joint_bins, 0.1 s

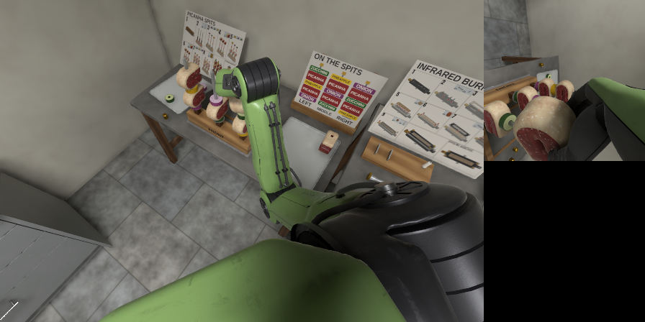R joints 23 2 128 -100 -69, 546 -212 473, 47 -59 -65, 66 73 -19, 47, tips 15 15 124, 21 77 125, 5 77 126, -12 75 121. Torso joints 876. Base. Camera 110 -27 894, 46 -20 -87, -40 -92 0

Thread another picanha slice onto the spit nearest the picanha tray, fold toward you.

135 131 112 139 139 86 128 128 128 128 128 128 128 128 128 128 128 128 128 128 128 128
